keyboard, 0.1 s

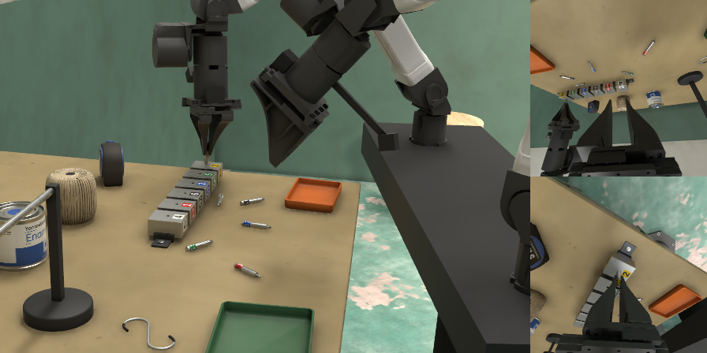R -85 400 1319, 4 99 -16, 97 0 24, 7. L 35 318 1025, -60 77 21, -33 0 -94, 23. Camera 461, 1 32 95, 100 -4 0

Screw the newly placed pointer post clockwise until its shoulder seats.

R> e13 x7
